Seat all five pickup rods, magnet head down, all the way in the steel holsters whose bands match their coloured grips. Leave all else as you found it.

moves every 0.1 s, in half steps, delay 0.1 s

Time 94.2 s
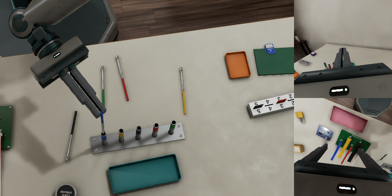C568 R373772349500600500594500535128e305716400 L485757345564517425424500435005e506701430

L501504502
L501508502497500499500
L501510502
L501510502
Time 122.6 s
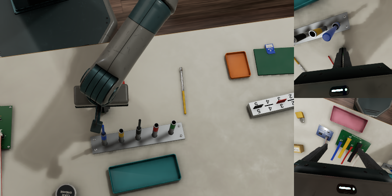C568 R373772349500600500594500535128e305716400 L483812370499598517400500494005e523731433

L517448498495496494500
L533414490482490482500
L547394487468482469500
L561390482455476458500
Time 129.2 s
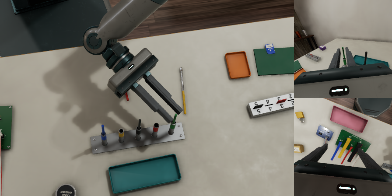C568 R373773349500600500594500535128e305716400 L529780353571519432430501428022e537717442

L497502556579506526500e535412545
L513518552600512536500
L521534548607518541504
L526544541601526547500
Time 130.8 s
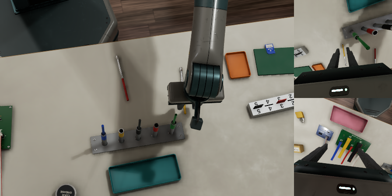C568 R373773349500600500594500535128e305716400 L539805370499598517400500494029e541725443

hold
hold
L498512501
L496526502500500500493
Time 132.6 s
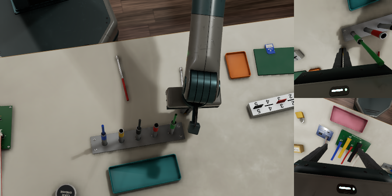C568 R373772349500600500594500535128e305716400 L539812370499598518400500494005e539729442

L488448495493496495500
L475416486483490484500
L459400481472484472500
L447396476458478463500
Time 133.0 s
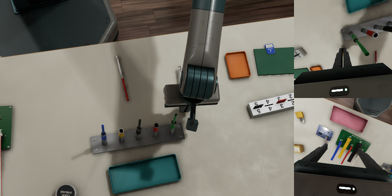C568 R373773349500600500594500535128e305716400 L536804368503599512400505491005e542720445

L439398473449476459500
L434402469443474460500e488398515
L431404466439474462500e471406504
L427404464436474464500
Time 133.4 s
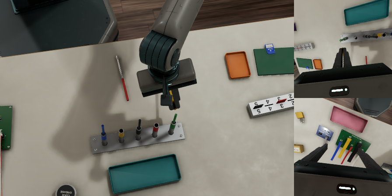C568 R373772349500600500594500535128e305716400 L527788363527595486406522474005e542703449

L424406463434476464500
L423410461432476465500
L423414461429478467500
L425418460423480470500
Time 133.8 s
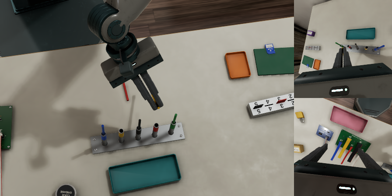C568 R373772349500600500594500535128e305716400 L513772356551574456418526449005e532693445

L426422462419484470500
L431432466418488473500
L436442468419492475500e406524445
L447458476430494478500
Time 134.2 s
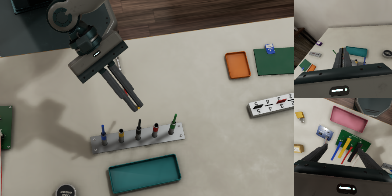C568 R373772349500600500594500535128e305716400 L503762350563545437425515435005e518692438

L459472481444498484500
L474486489463500490500
hold
L498496501
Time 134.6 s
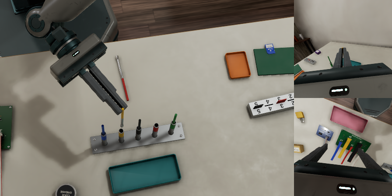C568 R373773349500600500594500535128e305716400 L496757347567518428427501432005e510697433

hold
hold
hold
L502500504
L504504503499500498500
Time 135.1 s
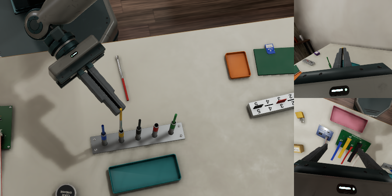C568 R373772349500600500594500535128e305716400 L496757347567517428427500432005e510697433

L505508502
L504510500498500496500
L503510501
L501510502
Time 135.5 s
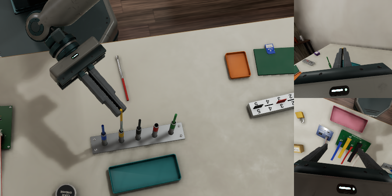C568 R373772349500600500594500535128e305716400 L496759346567515428427501432005e509699432

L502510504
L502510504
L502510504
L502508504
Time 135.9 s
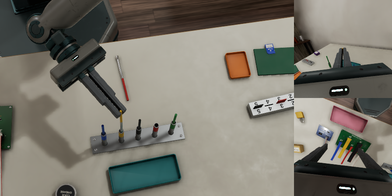C568 R373772349500600500594500535128e305716400 L496761346567515428427501432005e509700431

hold
hold
hold
L501508502
L501520502
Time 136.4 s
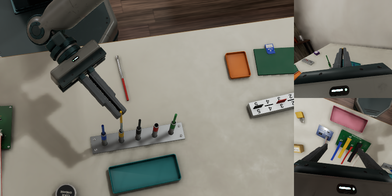C568 R373772349500600500594500535128e305716400 L496762346567515428427501432005e509701431

L501540502501500502500
L501554502e488538486
L501562502501500502500
L501564502
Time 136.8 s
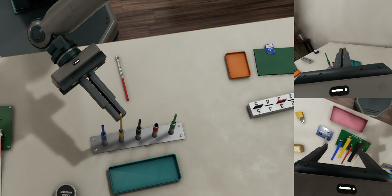C568 R373772349500600500594500535128e305716400 L496769346567516428427500432005e508706429

L501558502
L501550502
L501534502
L502522504
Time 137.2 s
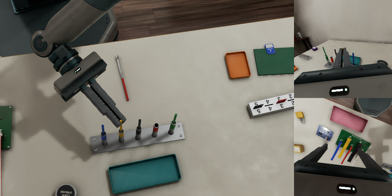C568 R373773349500600500594500535128e305716400 L496778346567516428427500432005e507713428

L502512504
hold
hold
hold
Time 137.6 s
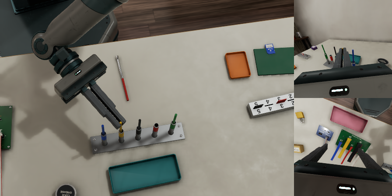C568 R373772349500600500594500535128e305716400 L496780346567516428427500432005e507714427

L503504501503500501517
L503502501
hold
hold
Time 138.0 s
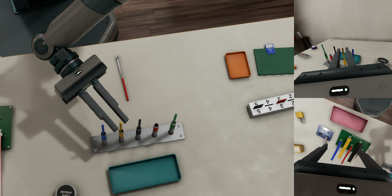C568 R373773349500600500594500535128e305716399 L496781346567517428427501432022e507714428

hold
L500496504
hold
hold
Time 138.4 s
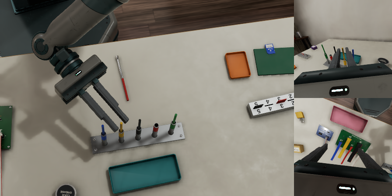C568 R373772349500600500594500535128e305716400 L496780346567517428427501432022e507714428

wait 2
L495488521508500503500
L490482541521500509503
L491486561547500521500e544434529
L497502572573502532500e571424544
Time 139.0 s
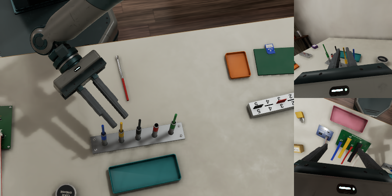C568 R373773349500600500594500535128e305716400 L495779351566527430427505432025e510708430

L504522577592508542500e588428556
L506536580597514548504
L508546579598518553500
L507554578594522555500
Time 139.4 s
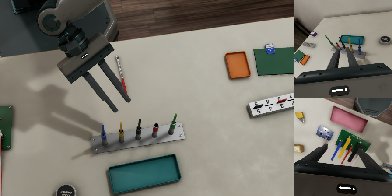C568 R373772349500600500594500535128e305716400 L496784363552572453420520443029e525699438

L508560572590524559500
L510566567585526564500
L511570560579526565500
L511570551571526562500
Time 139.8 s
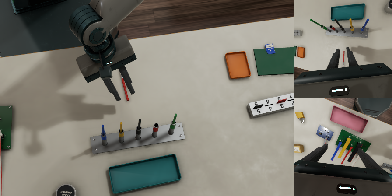C568 R373772349500600500594500535128e305716400 L498794374520598492408515464029e537707444

L506566537553520549500
L505558527535514536500
L502540517519508519500
hold
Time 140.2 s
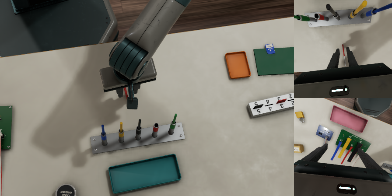C568 R373773349500600500594500535128e305716400 L499804378497599516403501475029e540720443

hold
hold
hold
L501514502
L501526502497500499493
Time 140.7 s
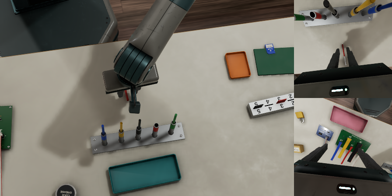C568 R373772349500600500594500535128e305716400 L499805379496598517403500476029e539722442

L501536502
L499534503497500499495
L499526503
L499518503
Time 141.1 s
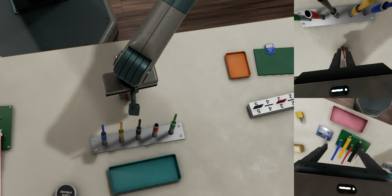C568 R373772349500600500594500535128e305716400 L499811379496599516403500476019e539725442

L501510502
hold
hold
L501500502500500500481
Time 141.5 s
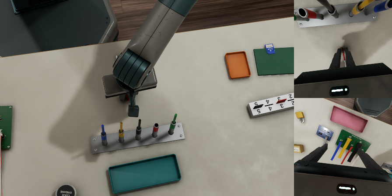C568 R373772349500600500594500535128e305716400 L499812379496599516403500476019e539725442

hold
hold
hold
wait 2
L504472498497500499500
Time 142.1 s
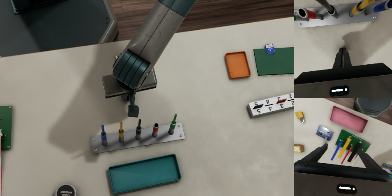C568 R373772349500600500594500535128e305716400 L499812379496599516403500476005e539725442

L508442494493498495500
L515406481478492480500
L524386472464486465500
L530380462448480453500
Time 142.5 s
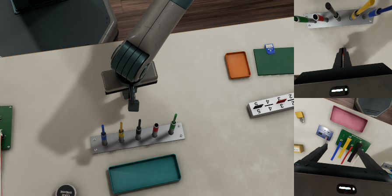C568 R373773349500600500594500535128e305716400 L501801376505600507404506472005e540716444

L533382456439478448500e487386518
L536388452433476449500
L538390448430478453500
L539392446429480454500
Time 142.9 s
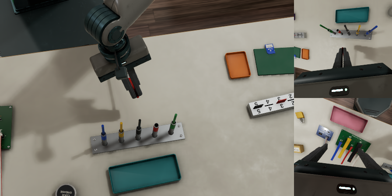C568 R373772349500600500594500535128e305716400 L506783368534591474413520455005e538699447

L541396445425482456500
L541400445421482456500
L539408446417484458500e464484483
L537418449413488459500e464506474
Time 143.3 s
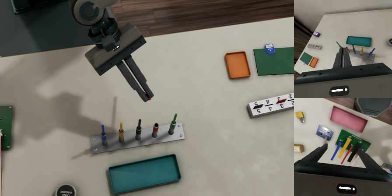C568 R373772349500600500594500535128e305716400 L513767358557562446423517439005e534691447

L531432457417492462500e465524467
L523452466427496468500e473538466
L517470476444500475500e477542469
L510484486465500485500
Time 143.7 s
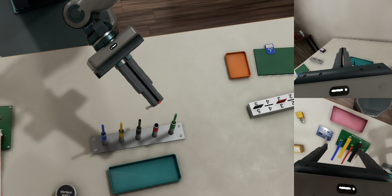C568 R373772349500600500594500535128e305716400 L517758352567523430427503432005e529695442

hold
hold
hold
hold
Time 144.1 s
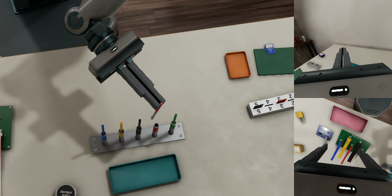C568 R373772349500600500594500535128e305716400 L518757351568516428427501431005e528697441

hold
L501500502494500497500
L501502502489500492500
L503504501485500488500
L503504501484500486500
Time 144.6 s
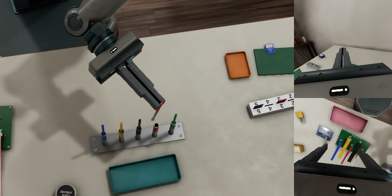C568 R373772349500600500594500535128e305716400 L518758350568509428427500431005e527699440

L503502501486500487500
L502500504491500491500
L500500504495500494500
hold
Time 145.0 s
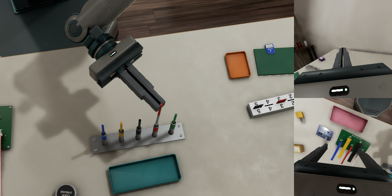C568 R373773349500600500594500535128e305716400 L518758350569502427427500431005e525703438

hold
hold
hold
L501502502
L501506502501500502500
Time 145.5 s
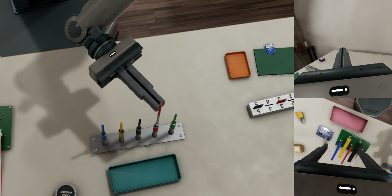C568 R373772349500600500594500535128e305716400 L518758350569501427427500431005e525703437

L501508502
L502508504
L502508504
L502508504
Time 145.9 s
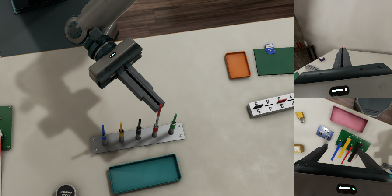C568 R373772349500600500594500535128e305716400 L518760350569502427427500431005e525704437

L502508504
L501508502
L501506502
hold
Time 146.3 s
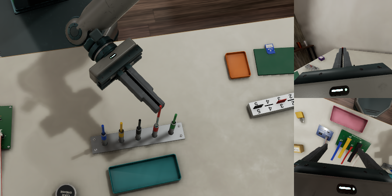C568 R373772349500600500594500535128e305716400 L518762350569502427427500431005e525705437

hold
hold
L502508504
L502522504e494516492
L502540504e492528489
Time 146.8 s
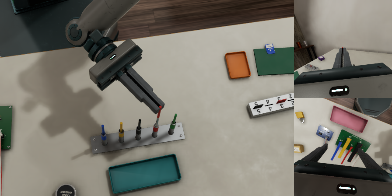C568 R373772349500600500594500535128e305716400 L518763350569502427427500431005e525706436

L500554504e487542484
L500564504e486552482
L500566504
L501558502
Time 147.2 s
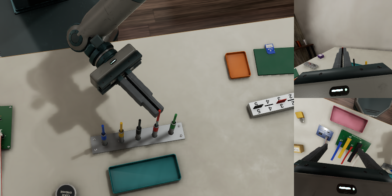C568 R373773349500600500594500535128e305716400 L518771350569502427427500431005e523713434

L502550504
L502534504
L500522504
L499512503
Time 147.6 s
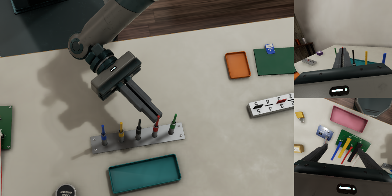C568 R373772349500600500594500535128e305716400 L518780350569502427427500431005e523719433

L501506502
hold
hold
hold
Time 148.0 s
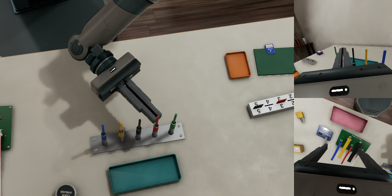C568 R373772349500600500594500535128e305716400 L518780351569501427427500431005e522719433

L503504501501500502517
L501500502
L497496508
L490480514
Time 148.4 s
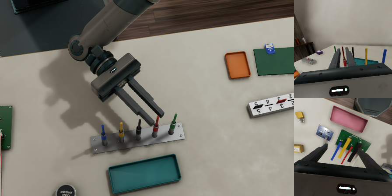C568 R373773349500600500594500535128e305716400 L518781350569502427427500431022e522719433

L477458530
L465438541500500500513
L456414550e492438506
L452398555500500500535e487422509
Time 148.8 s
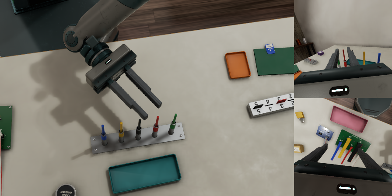C568 R373772349500600500594500535128e305716400 L513772356569502427427500431035e523713434

L453394552e472402510
L458400549499500498516e465404511
L468422537e469424509
L478444527e481454507
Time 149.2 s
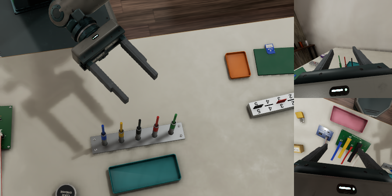C568 R373772349500600500594500535128e305716400 L506757363568502427427500432080e518698436

L490470516
hold
hold
hold
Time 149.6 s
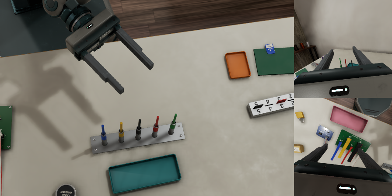C568 R373772349500600500594500535128e305716400 L505753365568502427427500432080e518695436

hold
hold
hold
hold
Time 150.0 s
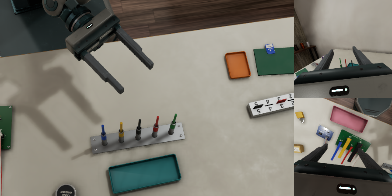C568 R373772349500600500594500535128e305716400 L505753365568501427427500432080e518695436

hold
hold
hold
hold
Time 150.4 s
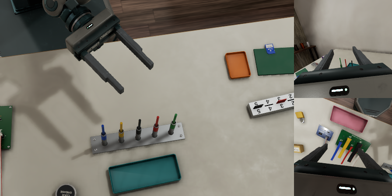C568 R373772349500600500594500535128e305716400 L505753365568501427427500432080e518695436

done
